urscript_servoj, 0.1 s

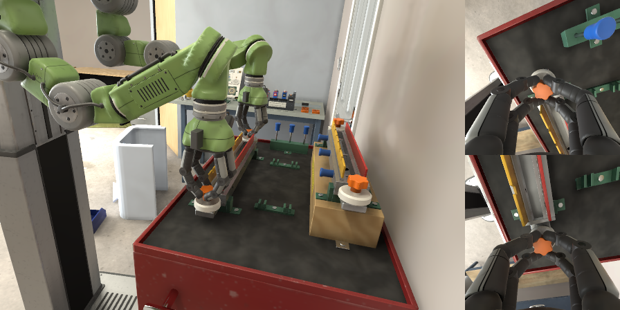R joints 12 -7 55 70 105 165 111, 487 -282 1033, -1 0 -100, 95 -31 -1, 2, tips 19 -9 146, 18 9 145, -18 11 145, -18 -8 145. L joints -6 -4 80 26 134 129 -69, 545 142 1032, -1 -1 -100, 87 -49 0, 4, tips 21 8 143, 18 -12 145, -18 -4 143, -18 11 145. Torso joints 841. Base. Camera 583 -791 1315, -9 92 -37, 99 12 5
servoj([0.2066, -0.1303, 0.9664, 1.2261, 1.8304, 2.8794, 1.9400]) # right
rq_move(251) # right
set_thumb([0.019, -0.009, 0.146]) # right
set_index([0.018, 0.009, 0.145]) # right
set_middle([-0.018, 0.011, 0.145]) # right
set_ring([-0.018, -0.008, 0.145]) # right
servoj([-0.1132, -0.0678, 1.3974, 0.4622, 2.3378, 2.2549, -1.2077]) # left
rq_move(247) # left
set_thumb([0.021, 0.008, 0.143]) # left
set_index([0.018, -0.012, 0.145]) # left
set_middle([-0.018, -0.004, 0.143]) # left
set_ring([-0.018, 0.011, 0.145]) # left
set_torso([0.841])
set_base([0.000, 0.000, 0.0000])

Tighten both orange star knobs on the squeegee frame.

servoj([0.2065, -0.1378, 0.9811, 1.2163, 1.8334, 2.8756, 1.9704]) # right
rq_move(255) # right
set_thumb([0.018, 0.002, 0.141]) # right
set_index([0.018, -0.005, 0.138]) # right
set_middle([-0.018, -0.005, 0.138]) # right
set_ring([-0.018, 0.005, 0.139]) # right
servoj([-0.1122, -0.0721, 1.4046, 0.4614, 2.3339, 2.2548, -1.2230]) # left
rq_move(255) # left
set_thumb([0.018, 0.002, 0.141]) # left
set_index([0.018, 0.005, 0.137]) # left
set_middle([-0.018, 0.006, 0.137]) # left
set_ring([-0.018, -0.005, 0.138]) # left
set_base([0.000, 0.000, 0.0001])
